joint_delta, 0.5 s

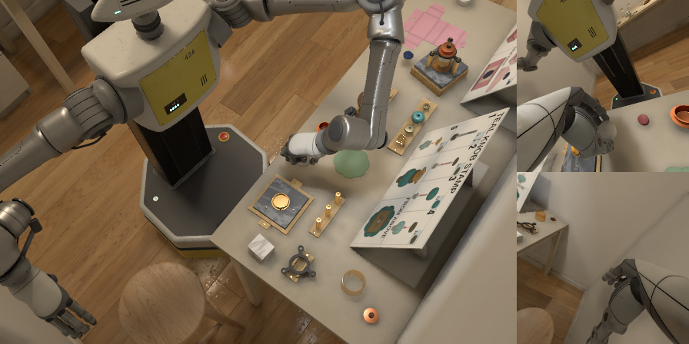R joints -29 78 62 130 90 -88 24, 384 -554 243, 0 0 -100, 100 0 0, 104, tips 9 -10 133, 25 112 135, 7 113 135, -11 113 131. L joints 98 54 -108 100 -37 68 70, 460 102 82, 0 1 -100, 87 50 0, 32, tips 15 -26 134, 26 -74 135, 6 -74 135, -11 -47 60. Torso joints 605. Base. Camera 888 -371 1301, -36 26 -89, 71 70 -8

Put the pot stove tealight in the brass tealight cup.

R500500501501501499501500 L498387511447535364650485t500491498i499504499m501504499r500501500
